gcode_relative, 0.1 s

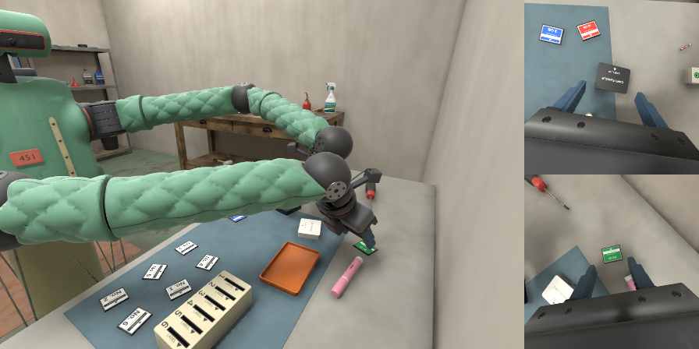R 1041 256 49, 24 52 -82, 90 -43 0, 56. L 847 347 53, -48 14 -86, 27 96 0, 88. Camera 1121 -255 393, -51 78 -38, 84 54 -1

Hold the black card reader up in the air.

T1 G91 G1 X2.3 Y4.8 Z-7.4
T2 G91 G1 X-2.9 Y1.2 Z-7.7 A0.3 B1.0 C0.0 S85.8
